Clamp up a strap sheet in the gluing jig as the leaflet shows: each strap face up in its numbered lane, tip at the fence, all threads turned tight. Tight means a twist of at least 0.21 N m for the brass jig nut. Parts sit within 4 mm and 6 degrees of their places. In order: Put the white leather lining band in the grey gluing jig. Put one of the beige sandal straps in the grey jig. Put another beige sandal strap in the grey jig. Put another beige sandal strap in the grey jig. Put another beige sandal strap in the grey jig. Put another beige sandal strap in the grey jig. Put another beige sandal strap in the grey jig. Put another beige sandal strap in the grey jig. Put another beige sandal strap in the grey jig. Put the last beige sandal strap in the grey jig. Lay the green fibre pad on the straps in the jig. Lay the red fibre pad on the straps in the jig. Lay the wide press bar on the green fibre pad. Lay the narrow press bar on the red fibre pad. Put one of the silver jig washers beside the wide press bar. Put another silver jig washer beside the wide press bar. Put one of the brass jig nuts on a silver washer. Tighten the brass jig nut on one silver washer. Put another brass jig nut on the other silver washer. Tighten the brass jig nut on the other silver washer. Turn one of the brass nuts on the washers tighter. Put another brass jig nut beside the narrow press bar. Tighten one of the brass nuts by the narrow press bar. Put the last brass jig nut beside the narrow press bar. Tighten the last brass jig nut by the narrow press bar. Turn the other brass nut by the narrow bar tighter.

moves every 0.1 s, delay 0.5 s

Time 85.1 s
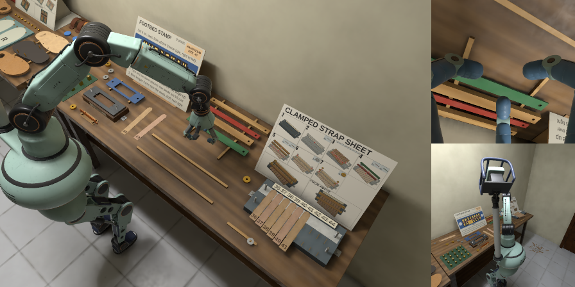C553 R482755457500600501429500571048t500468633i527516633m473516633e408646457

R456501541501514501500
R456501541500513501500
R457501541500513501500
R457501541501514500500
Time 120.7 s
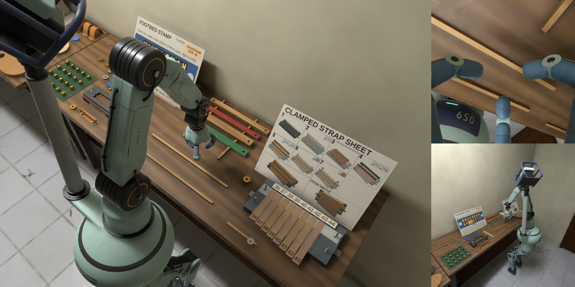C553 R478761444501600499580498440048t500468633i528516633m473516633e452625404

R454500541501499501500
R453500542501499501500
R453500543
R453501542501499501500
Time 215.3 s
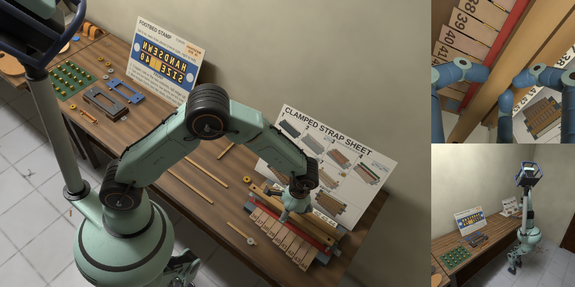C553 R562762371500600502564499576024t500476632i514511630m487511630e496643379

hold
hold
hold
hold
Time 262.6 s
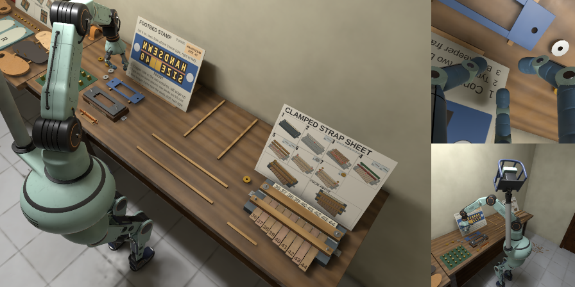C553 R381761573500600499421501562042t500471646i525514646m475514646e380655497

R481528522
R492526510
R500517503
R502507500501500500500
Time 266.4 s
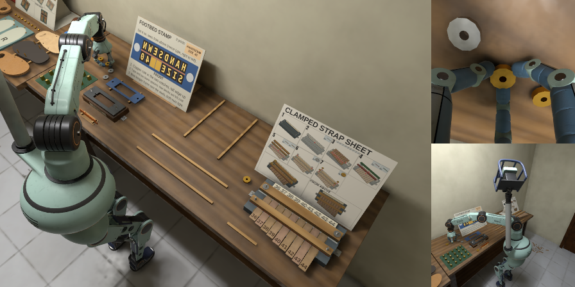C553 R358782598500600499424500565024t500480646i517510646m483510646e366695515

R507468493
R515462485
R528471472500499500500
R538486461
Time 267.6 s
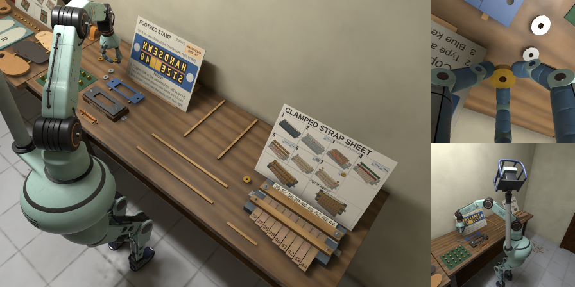C553 R381761575500600500422499562023t500480646i517510646m482510646e381654496

R543499457499498500500
R543499457499498499500
R543500456499498499500
R543500456499498499500
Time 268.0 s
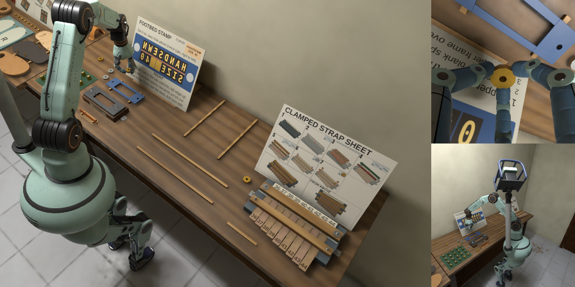C553 R401761555500600501420500559024t500480646i517510646m483510646e390644485

R543499457499498500500
R543499457499497500500
R544499456
R543500456499498499500
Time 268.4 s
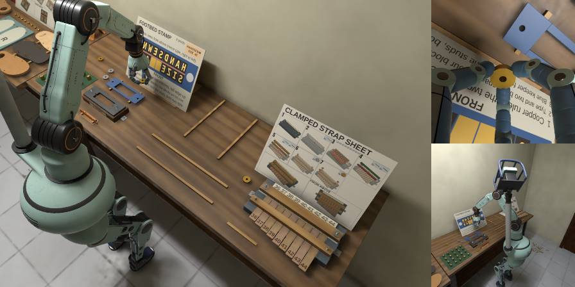C553 R420760536500600500418500557024t500480646i517510646m483510646e397638474

R544499456499498499500
R543499456499498499500
R544500456499497499500
R544500456
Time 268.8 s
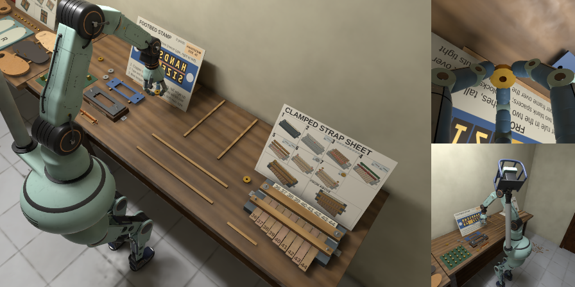C553 R438760516499600500416499554024t500480646i517510646m483510646e404635465

R544499457499498499500
R543499457500498499500
R543500456499498500500
R544499456499498499500
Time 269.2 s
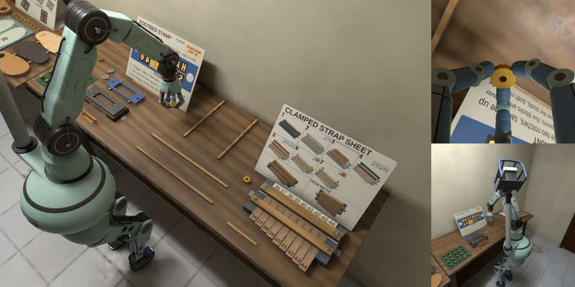C553 R457760497499600500414499551024t500480646i517510646m483510646e411635458

R544499456499498499500
R543499457499497499500
R543500456
R543500457500498499500
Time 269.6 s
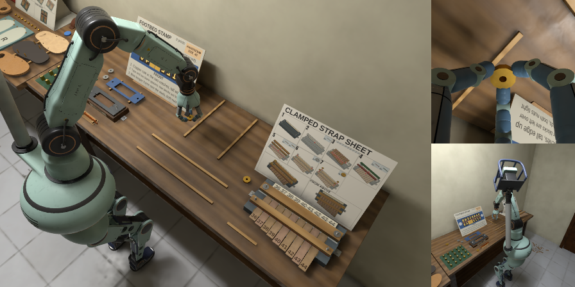C553 R476760478500600501412499548024t500480646i517510646m483510646e420637451

R543499456500498499500
R544499456499498500500
R543500457499498500500
R543500456499498499500
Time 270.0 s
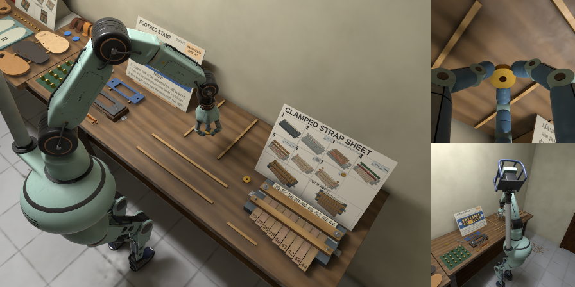C553 R496759458500600500411500545024t500480646i517510646m483510646e430643443

R542499456
R543499457500499499500
R541500459
R538500462
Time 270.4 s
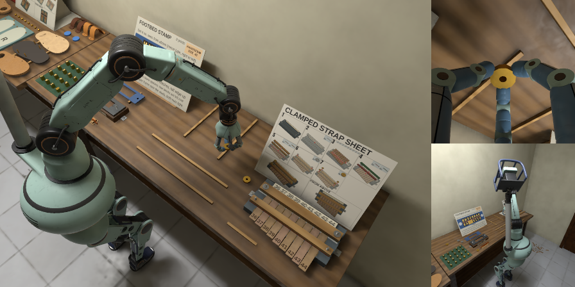C553 R515759439499600500409499542024t500480646i517510646m483510646e442653434

R529500471
R520500480
R510499491
R503499497
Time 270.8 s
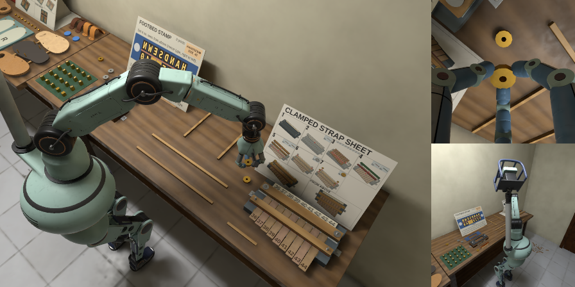C553 R534759420499600500408499540024t500480646i517510646m483510646e453669424

hold
hold
hold
hold
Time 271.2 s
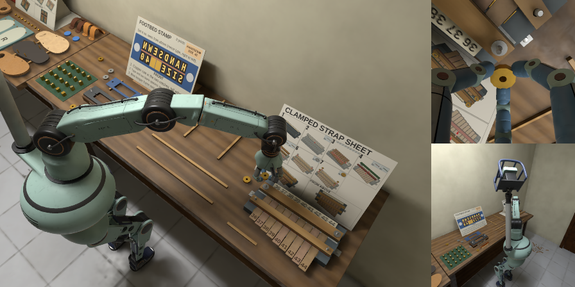C553 R545759408500600500408500540024t500480646i517510646m483510646e459683417

hold
R501506497
R501511494500499500500
R501512495
R500509498
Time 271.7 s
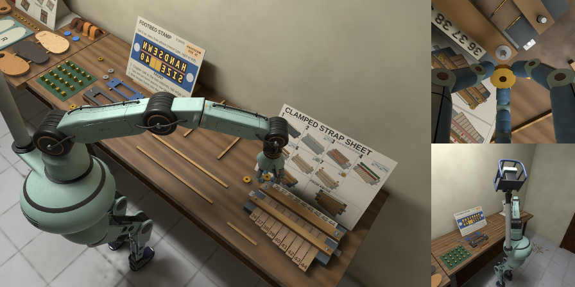C553 R545759408500600500408500540024t500480646i517510646m483510646e459683417

R500508499
R500507500
R500507500
R500506500
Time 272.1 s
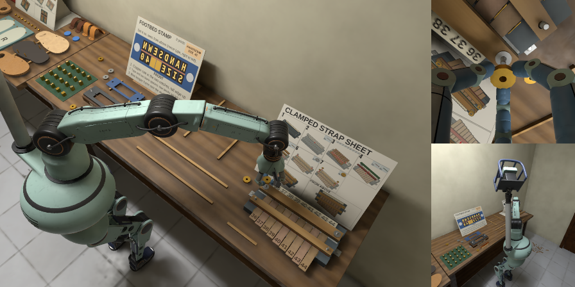C553 R545763406500600500408500539024t500480646i517510646m483510646e460685416

R500504500
hold
hold
hold
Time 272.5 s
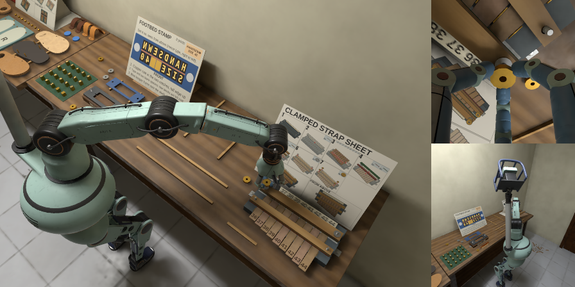C553 R545766406500600500408500539024t500480646i517510646m483510646e460687416

R500503500
R500506500
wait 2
R500503501500525500500
R500502501500549500500
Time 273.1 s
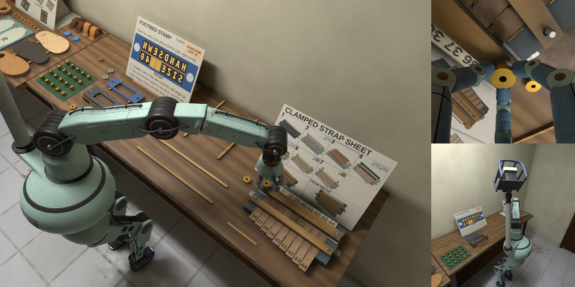C553 R545767406500600500408500540024t500480646i517510646m483510646e460687416

R500502500501557500500i484492492m512491494
R500502500501559500500
R500502500501560500500
R500502500501559500500
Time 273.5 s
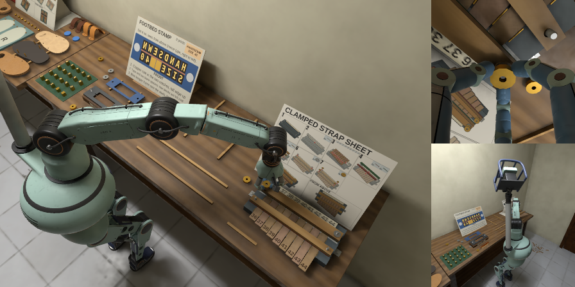C553 R545768406500600500410500544023t500480646i517509646m483510645e460687416

R500502500501559500500
R500502500501559500500
R500502500501559500500
R500502500501558500500
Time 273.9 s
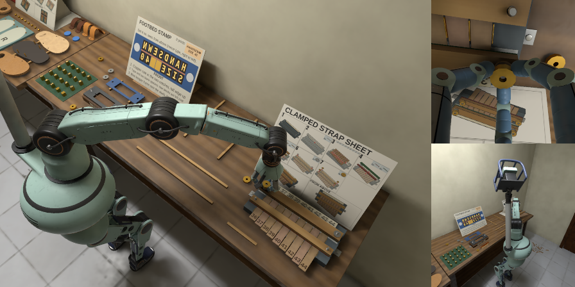C553 R545768406500600500475500597023t500480646i517509646m483510646e460688416

R500502500501559501500
R500502500501559501500
R500502500500559500500
R500501500500560500500
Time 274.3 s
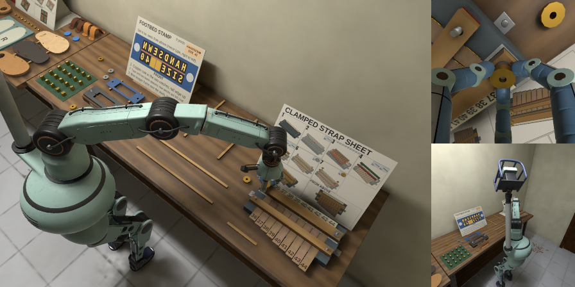C553 R545768406500600500559500581023t500480646i517509646m483510646e460688416

R500501500501559500500
R500501500501559500500
R500501500501558500500
R500501500500558500500
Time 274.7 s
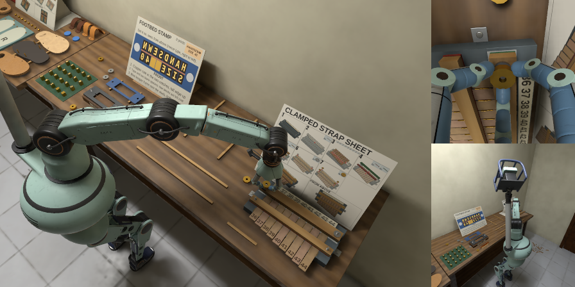C553 R545768406500600500600500506023t500480646i517509646m483510646e461688416

R500501500500558500500
R500501500500559499500
R499501500501558499500
R500501501501558500500
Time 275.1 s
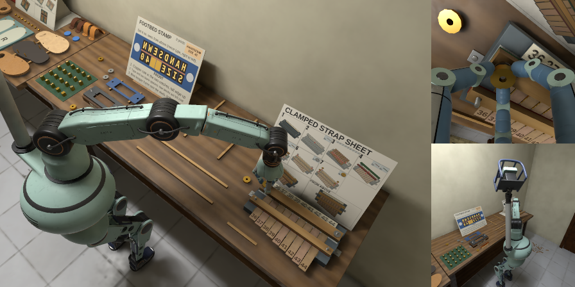C553 R545768406500600500567500426023t500480645i517509646m482510646e461689416

R500501501501558500500
R500501501500558500500
R500500501500558500500
R500500501500554500500
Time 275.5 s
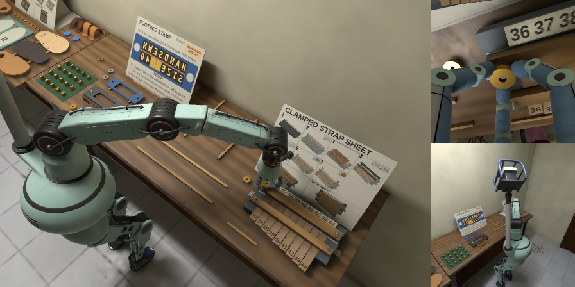C553 R545768406500600500485500401023t500480645i517509646m483510646e460687416

R500500501500534499500
hold
R500500501500502500500
hold
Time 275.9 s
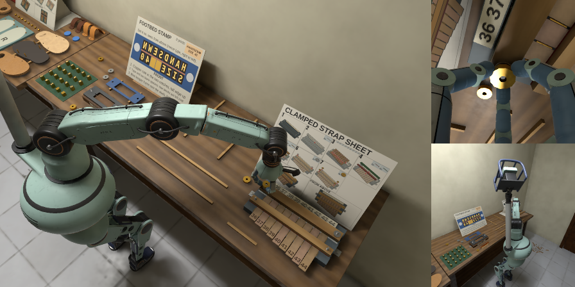C553 R545768406500600500414500449023t500480646i517509646m483510646e461688416

hold
R500501501500498500500t500509496i488494494m509493495
Rt500503499i496498498m503498499
R500500501500497500500t500499500i501500500m499501500
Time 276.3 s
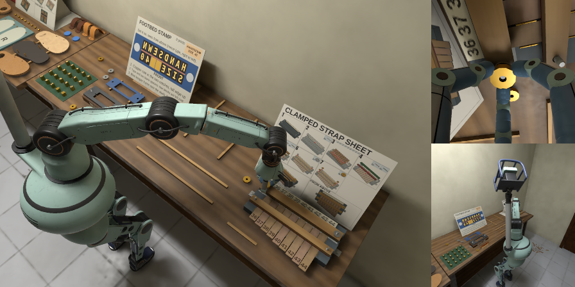C553 R545768406501600500401500488023t500480646i517509646m483510646e460687416

R500500500500492500500t500497500i503501500m497502500
R500501500500472500500t500497500i502501500
R501501500500452500500
R501500500500444500500
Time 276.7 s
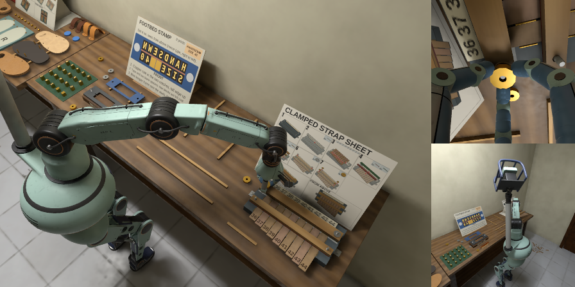C553 R545768406500600500401500487024t500480646i517509646m483510646e460688416

R500499500499443500500
R500499500499442500500i501501500m499501500
R500500500500442500500
R500501500500442501500t500499500i502502500m498501500
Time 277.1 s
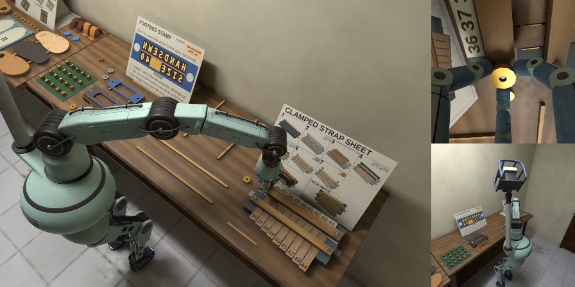C553 R545768406500600500409500459030t500476646i520511646m480512646e460688416

R500500500499442500500m498500501
R500500500499442500500t500498501
R500499500500442500500m499500501
R500500500500442501500
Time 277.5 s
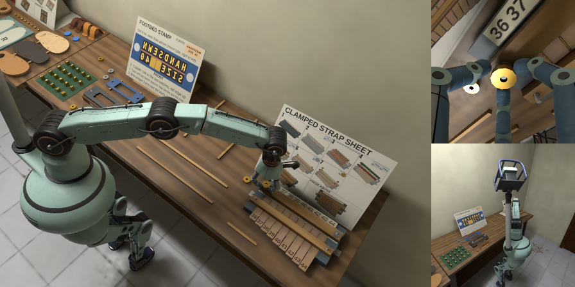C553 R545768406500600500473500404031t500476646i521511646m480512646e460688416

R500500500499442500500
R500500500499443500500
R500500500500443500500
R500501500500441501500
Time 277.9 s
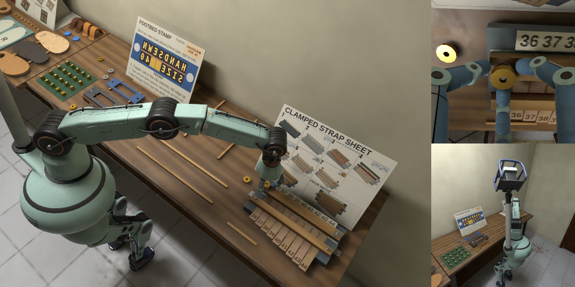C553 R545768406500600500558500418035t500474646i522513646m477513647e460688416

R500500500499442500500
R500500500499442500500
R500500500499442500500
R500500500499443500500
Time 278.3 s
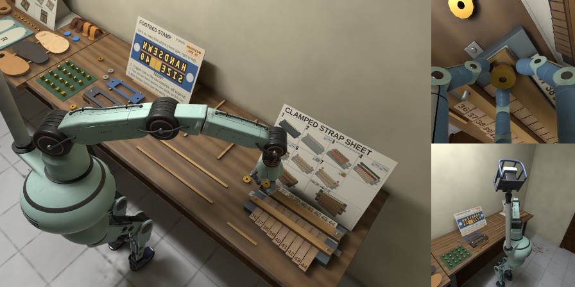C553 R545768406500600500600500492036t500474647i522513646m477513647e460688416

R500500500499442500500
R500500500499442501500
R500500500499442501500
R500500500500442500500
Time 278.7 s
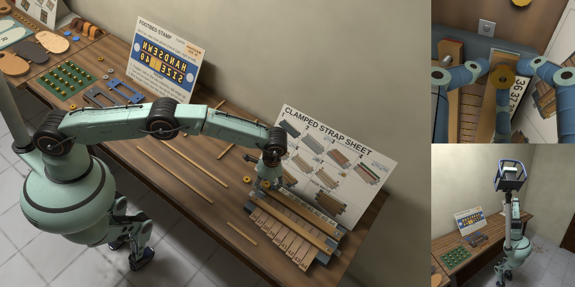C553 R545768406500600500569500572036t500474647i522513646m477513647e460688416

R500500500500442500500
R500500500499442500500
R500500500499446500500
R500499500500467500500
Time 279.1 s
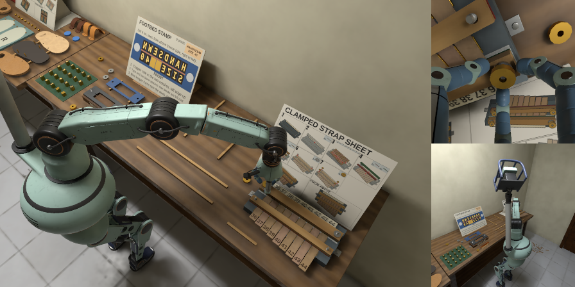C553 R545768406500600499488500599036t500474647i522513646m477513647e461688416

R500500500500488500500
hold
hold
R500500500500501500500t500506500i497498501m505498500
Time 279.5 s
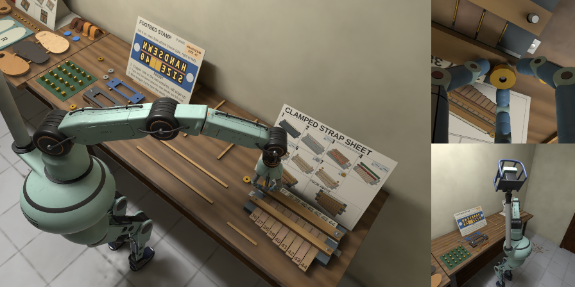C553 R545768406500600500416500554036t500474647i522513646m477513647e460688416

hold
R500500500500501500500t500506500i496498501m505497500
R500500500500502500500t500502500i497499500m502499500
R500500500500503500500t500505498i494497497m506497497
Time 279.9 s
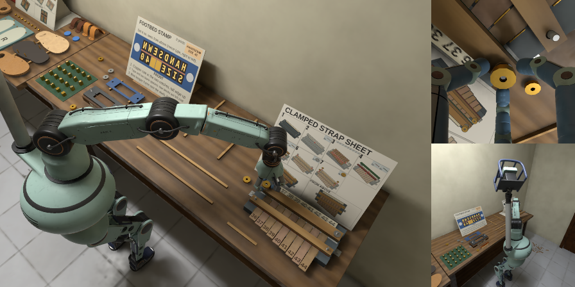C553 R545768406500600500407500536036t500474647i522513646m477513647e460688416

R500500500500507500500t500510495i488493494m512493494
R500500500500526500500t500513493i485491491m515491491
R500500500501547500500t500513494i485492492m515490492
R500499500501556500500t500513494i484492491m515490491
